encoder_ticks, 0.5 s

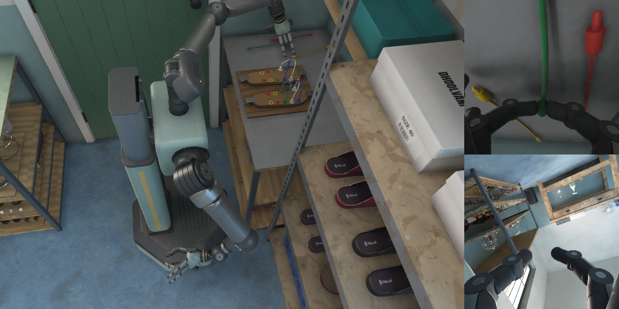R joints 37 29 -137 69 -69 41 -126, -78 -310 412, -99 9 -7, -11 -95 30, 22, tips 0 -21 145, 23 103 129, 0 19 147, -23 103 129. L joints 117 58 -124 51 -65 28 -12, 660 595 804, 41 -13 -90, 20 98 -5, 6, tips 0 14 129, 23 -88 139, 0 -10 130, -23 -83 142. Torso joints 480. Base. Camera 48 -843 2089, 13 52 -84, 98 -18 4
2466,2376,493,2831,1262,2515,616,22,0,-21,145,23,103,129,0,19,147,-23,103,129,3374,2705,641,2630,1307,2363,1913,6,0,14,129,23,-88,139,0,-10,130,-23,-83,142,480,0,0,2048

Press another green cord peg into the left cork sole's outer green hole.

2466,2376,493,2831,1262,2515,616,22,0,-21,145,23,103,129,0,19,146,-23,103,129,3559,2778,617,2874,1241,2243,1616,0,0,-9,111,23,-78,144,0,21,103,-23,-75,146,480,0,0,2048
